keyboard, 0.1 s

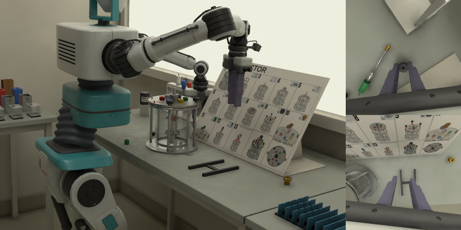R 236 376 1749, 0 100 0, 39 0 -92, 35. L 137 579 2161, 0 100 0, 99 0 11, 25. Base. Camera 607, 1 24 97, 100 -4 0

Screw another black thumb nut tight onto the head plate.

L> a14 r12 s3 x25
